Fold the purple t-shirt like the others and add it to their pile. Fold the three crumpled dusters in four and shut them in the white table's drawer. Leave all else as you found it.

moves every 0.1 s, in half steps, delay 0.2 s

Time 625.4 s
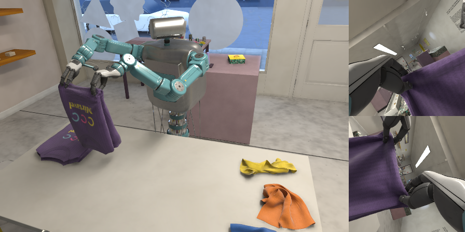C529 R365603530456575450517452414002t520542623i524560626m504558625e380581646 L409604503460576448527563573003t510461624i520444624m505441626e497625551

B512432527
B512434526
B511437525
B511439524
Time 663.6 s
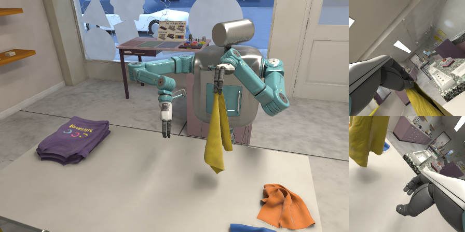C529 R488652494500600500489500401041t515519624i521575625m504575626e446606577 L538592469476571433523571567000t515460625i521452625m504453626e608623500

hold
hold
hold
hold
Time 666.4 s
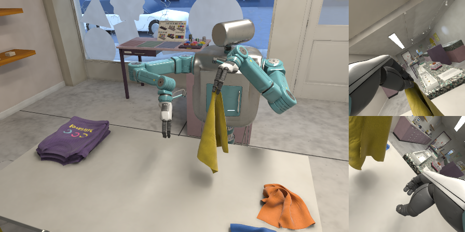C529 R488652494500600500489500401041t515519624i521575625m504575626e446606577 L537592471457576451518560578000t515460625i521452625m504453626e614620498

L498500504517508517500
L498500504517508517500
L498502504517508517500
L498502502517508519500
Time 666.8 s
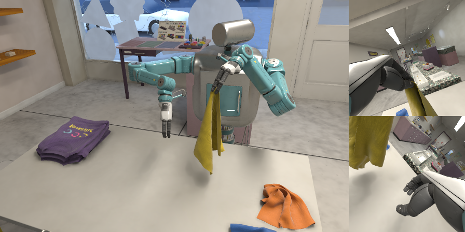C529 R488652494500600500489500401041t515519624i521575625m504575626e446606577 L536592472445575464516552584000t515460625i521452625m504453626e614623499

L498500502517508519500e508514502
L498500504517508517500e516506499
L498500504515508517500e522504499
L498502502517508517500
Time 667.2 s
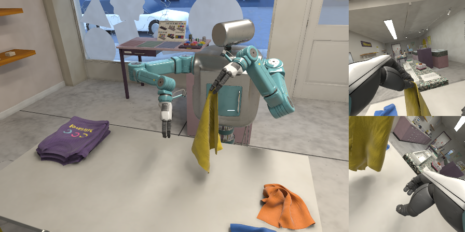C529 R488652494500600500489500401041t515519624i521575625m504575626e446606577 L535592474432571479515541590000t515460625i521452625m504453626e615627499

L498502504517508517500
L498502504517510519500
L496502504517510519500
L496502502517508517500
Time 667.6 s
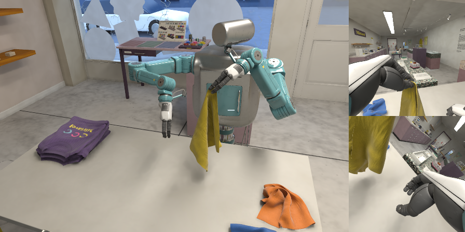C529 R488652494500600500489500401041t515519624i521575625m504575626e446606577 L534592475423563492516531594000t515459625i521451625m504453626e617630500

L498502502516506515500
L498500502510504510500
hold
L500500500
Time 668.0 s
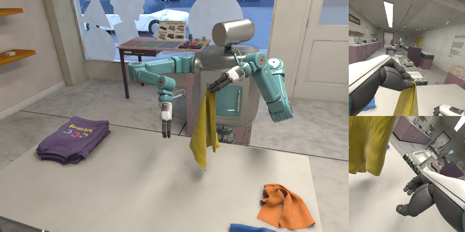C529 R488652494500600500489500401041t515519624i521575625m504575626e446606577 L533592476417555503518523596000t515459625i521451625m504453626e616634502

hold
hold
hold
hold
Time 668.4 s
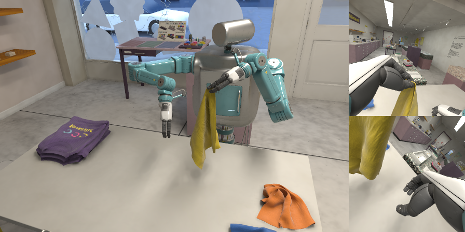C529 R488652494500600500489500401041t515519624i521575625m504575626e446606577 L533592476416555503518523596000t515459625i521451625m504453626e616634502

hold
hold
hold
hold
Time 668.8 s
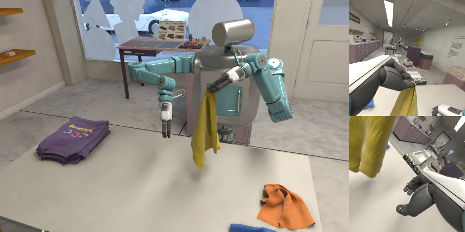C529 R488652494500600500489500401041t515519624i521575625m504575626e446606577 L533592476416555503518523596000t515459625i521451625m504453626e616634502

hold
hold
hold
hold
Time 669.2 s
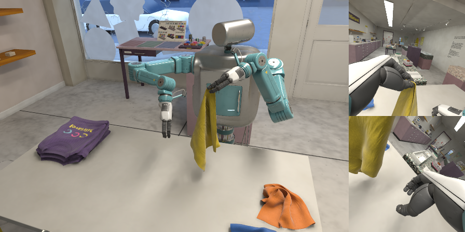C529 R488652494500600500489500401041t515519624i521575625m504575626e446606577 L533592476416555503518523596000t515459625i521451625m504453626e616634502

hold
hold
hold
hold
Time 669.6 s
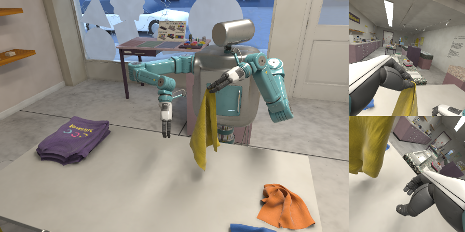C529 R488652494500600500489500401041t515519624i521575625m504575626e446606577 L533592476416555503518523596000t515459625i521451625m504453626e616634502

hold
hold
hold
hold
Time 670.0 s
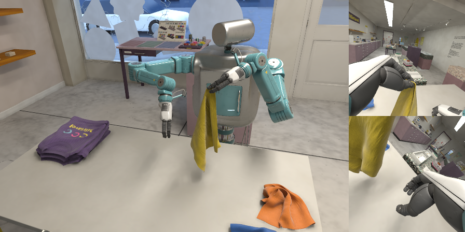C529 R488652494500600500489500401041t515519624i521575625m504575626e446606577 L533592476416555503518523596000t515459625i521451625m504453626e616634502

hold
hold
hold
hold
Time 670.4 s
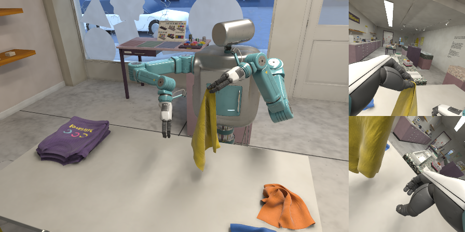C529 R488652494500600500489500401041t515519624i521575625m504575626e446606577 L533592476416555503518523596000t515459625i521451625m504453626e616634502

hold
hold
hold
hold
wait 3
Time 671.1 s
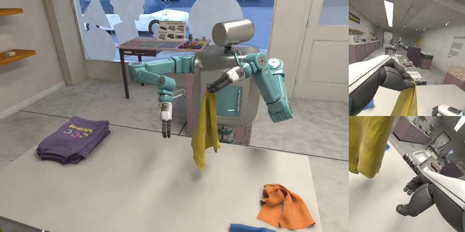C529 R488652494500600500489500401041t515519624i521575625m504575626e446606577 L533592476416555503518523596000t515459625i521451625m504453626e616634502

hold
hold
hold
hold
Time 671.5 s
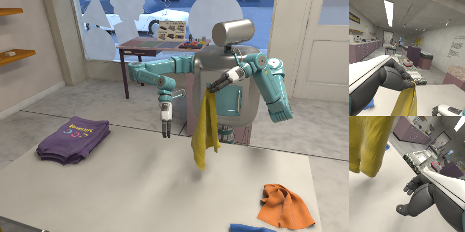C529 R488652494500600500489500401041t515519624i521575625m504575626e446606577 L533592476416555503518523596000t515459625i521451625m504453626e616634502

L502500498496500490500
L504502494493498478500
L504502492491496472500
L504502494491496472500
L504502494493498474500
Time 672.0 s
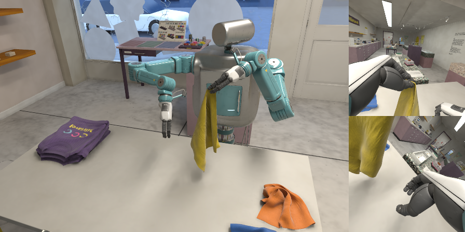C529 R488652494500600500489500401041t515519624i521575625m504575626e446606577 L534593475423563500519524595000t515459625i521451625m504453626e616629500

L502502494493498474500
L502502492491496474500
L502500492491496474500
L502502494491498472500
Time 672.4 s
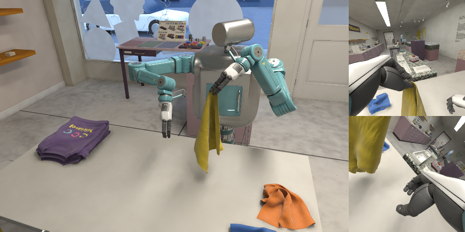C529 R488652494500600500489500401041t515519624i521575625m504575626e446606577 L535594473437577494522526594000t515459625i521451625m504453626e615621498

L502504494491498472500e498460496
L502504494491496474500e506454494
L504502492491496474500e508450496
L504502492493498474500e498458500
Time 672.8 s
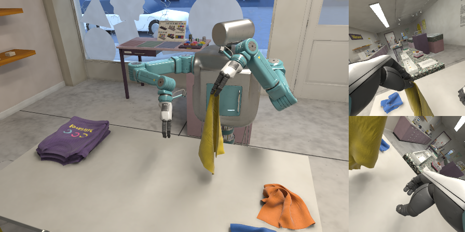C529 R488652494500600500489500401041t515519624i521575625m504575626e446606577 L536595472451587488526527593000t515459625i521451625m504453626e614615498

L502502494491498474500e492464502
L500504496491498474500e494462502
L502504494491496472500e496456504
L502502496491496474500
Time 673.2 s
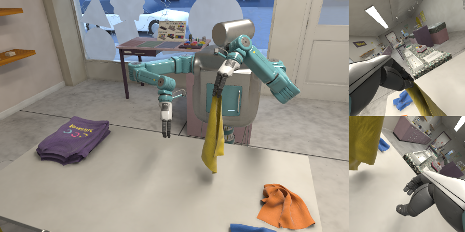C529 R488652494500600500489500401041t515519624i521575625m504575626e446606577 L538596470472594480529528591000t515459625i521451625m504453625e614604498

L502502498491498474500e490458508
L500502500491498474500e498456508
L502502500491496474500e496454510
L502502500491496474500e492456512
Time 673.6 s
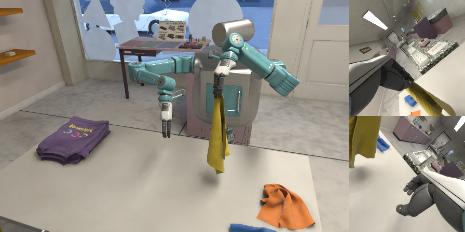C529 R488652494500600500489500401041t515519624i521575625m504575626e446606577 L539597469489596474532528590000t515459625i521451625m504454625e613597499

L500500500491498474500e490454514
L500502500491498474500e489458516
L500502500493498474500e487458518
L502504500493496474500e483460519
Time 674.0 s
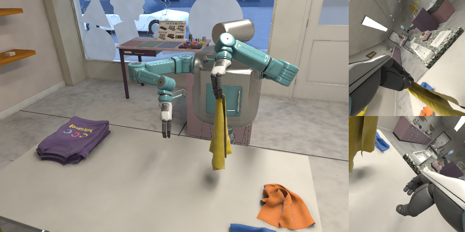C529 R488652494500600500489500401041t515519624i521575625m504575626e446606577 L540597469511594466536528589000t515458625i521451625m504454625e611585502

L502504498491496474500e481466519
L500504498491498474500e477470519
L502502500491498474500
L502502500491498474500
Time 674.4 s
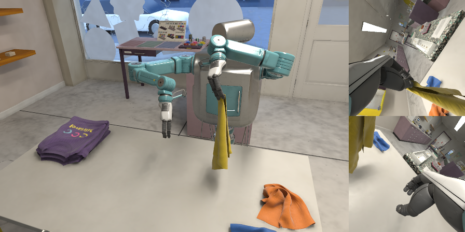C529 R488652494500600500489500401041t515519624i521575625m504575626e446606577 L541598468530587461539526588000t515458625i521451625m504454625e607578506

L502504498491496474500
L500506500491496474500
L500504500491498474500
L502502500e490490510
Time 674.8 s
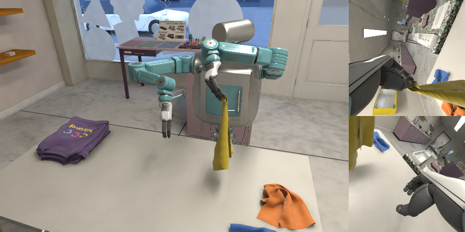C529 R488652494500600500489500401041t515519624i521575625m504575626e446606577 L542598468547577457542524588000t515458625i521450625m504454625e601576509

L502502500498500494500e498490506
Le500496502
L500500500
hold
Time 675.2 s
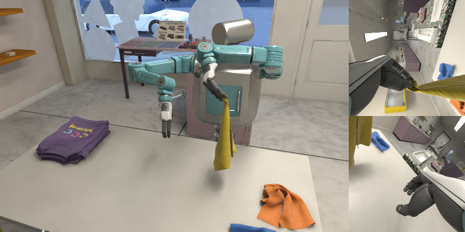C529 R488652494500600500489500401041t515519624i521575625m504575626e446606577 L543598468555570454544523587000t515458625i521450625m504454625e600575510

hold
hold
hold
hold
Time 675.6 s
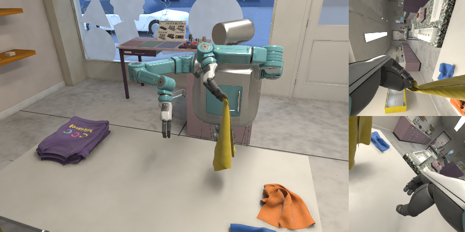C529 R488652494500600500489500401041t515519624i521575625m504575626e446606577 L542598468554570454544523587000t515458625i521450625m504454625e600575510

hold
hold
hold
hold
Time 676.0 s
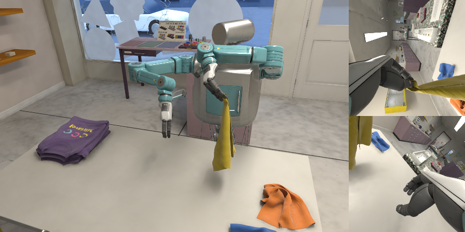C529 R488652494500600500489500401041t515519624i521575625m504575626e446606577 L542598468554570454544523587000t515458625i521450625m504454625e600575510

hold
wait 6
R512502494498504488500
R522504487495508478500t500501500i500498500m500498500
R527506483493510472500t500505500
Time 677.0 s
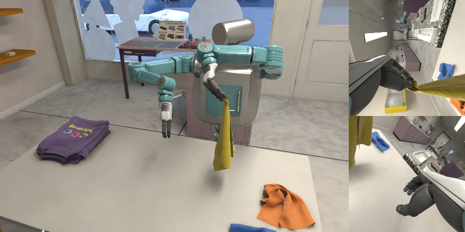C529 R489652494501600500488500401041t515519624i521575625m504575626e446606577 L542598468554570454544523587000t515458625i521450625m504454625e600575510

R529508485493510472500t500502500m500498500
R529508485493510472500t500504500i500498500m500498500
R529506485493510472500t501509498i500494499m500496499
R527508485495510472500t500501500i501500500m500499500
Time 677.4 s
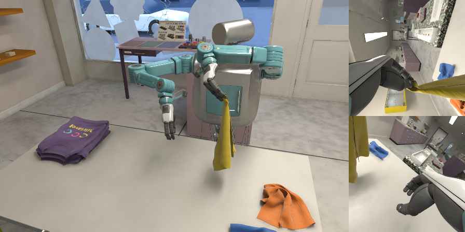C529 R495653490521598494481498402036t515522624i521573625m504573626e446610577 L542598468554570454544523587000t515458625i521450625m504454625e600575510

R527508485495510472500t500505499i500497500m500497499
R529508485493510472500t499496501i500501501m500500501
R531508485493510472500t500498500i500499500m500499500
R531508485493508472500t500501500
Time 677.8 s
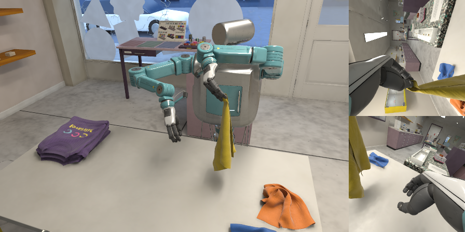C529 R502654487540591488473499404029t515527624i521570625m504570625e447615576 L542598468554570454544523587000t515458625i521450625m504454625e600575510

R531510485493508472500t500499500i500499500e504522498
R535512485493506474500e506522496
R537512483491502474500
R539514481491500474500
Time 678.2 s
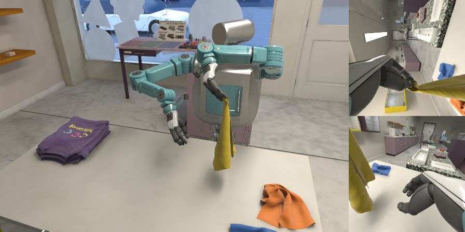C529 R509656483557580480467500406029t515525624i521569625m504570625e448620576 L542598468554570454544523587000t515458625i521450625m504454625e600575510

R541514481491500476500
R541514483491500476500
R541514483491502476500
R541516481491502476500
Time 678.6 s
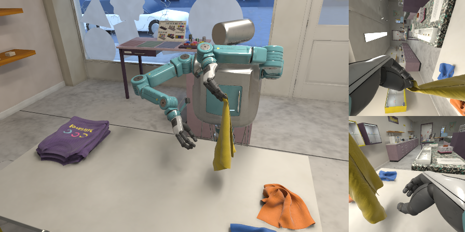C529 R517658479569568476467500406030t515524624i521569625m504570625e450626574 L542598468554570454544523587000t515458625i521450625m504454625e600575510

R543516481491500474500
R543516481491500474500
R539514483493500478500
R522508491494500486500
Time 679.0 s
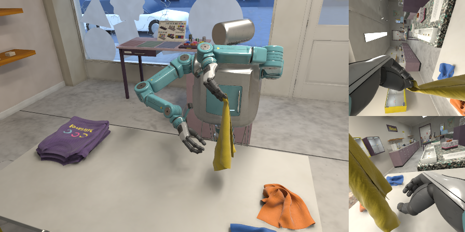C529 R528661475582550472467500406030t515524624i521569625m504570625e456638572 L542598468554570454544523587000t515458625i521450625m504454625e600575510

R508502496
hold
R500500500
R500502500
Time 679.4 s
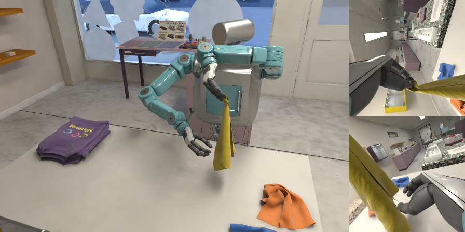C529 R532662473586542470467500406030t515524624i521569625m504570625e459642571 L542598468554570454544523587000t515458625i521450625m504454625e600575510

R504504498
R510506494
R512508492
R510510492
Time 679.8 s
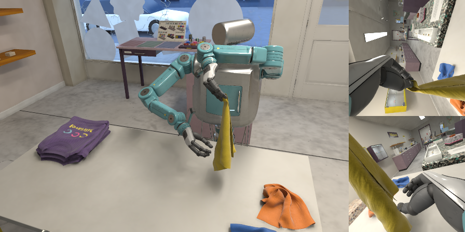C529 R533663473586542470467500406030t515524624i521569625m504570625e459642571 L542598468554570454544523587000t515458625i521450625m504454625e600575510

R510510494
R512510494
R512508492
R510506492
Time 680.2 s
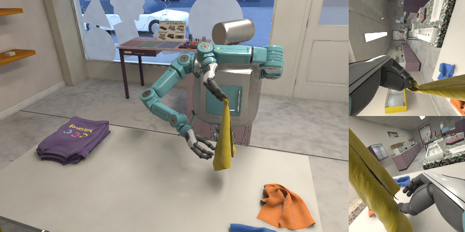C529 R535665471586542470467500406030t515524624i521569625m504570625e462644569 L542598468554570454544523587000t515458625i521450625m504454625e600575510

R510504490e508498488
R510500490
R510498488
R508498488
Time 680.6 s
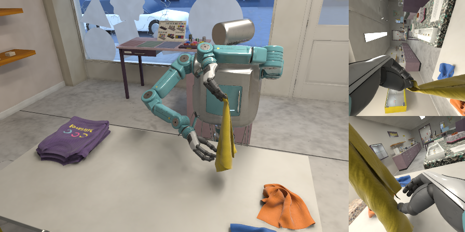C529 R538665469586542470467500406030t515524624i521569625m504570625e464645567 L542598468554570454544523587000t515458625i521450625m504454625e600575510

R508496488
R508496488
R510496488
R508496490
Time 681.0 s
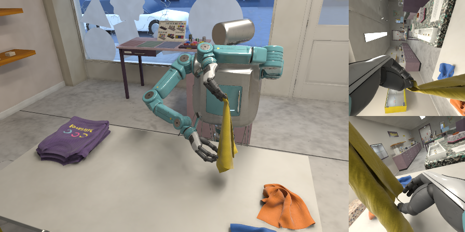C529 R539665467586542470467500406030t515524624i521569625m504570625e466644565 L542598468554570454544523587000t515458625i521451625m504454625e600575510

R506494492
R504492494
R502492496
R502492496
